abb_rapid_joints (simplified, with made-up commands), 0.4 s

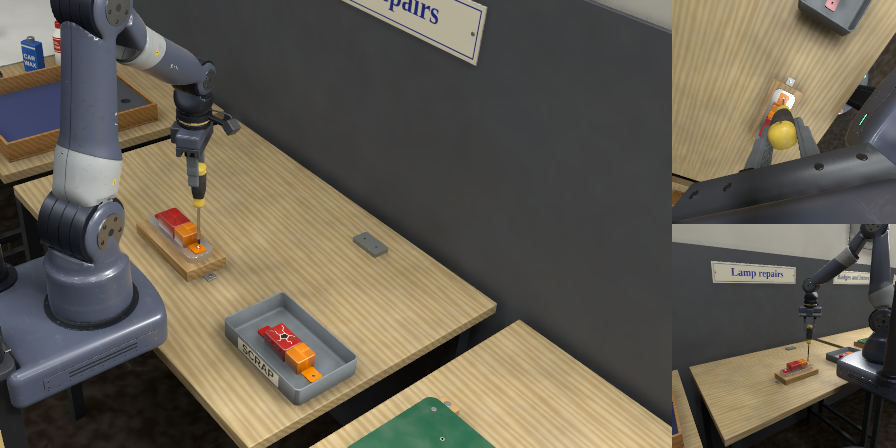R joints -24 17 109 0 54 -108, 366 138 238, 1 0 -100, -73 -68 -1, 31. Torso joints 589. Base. Camera -383 -1091 1136, 56 60 -57, 76 -64 8
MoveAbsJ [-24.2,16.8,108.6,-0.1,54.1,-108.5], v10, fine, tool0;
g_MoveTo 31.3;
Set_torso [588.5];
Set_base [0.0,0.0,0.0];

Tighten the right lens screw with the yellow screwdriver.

MoveAbsJ [-24.0,17.3,109.0,-0.1,53.2,-108.6], v20, fine, tool0;
g_MoveTo 21.9;
Set_base [-0.2,-0.2,0.0];
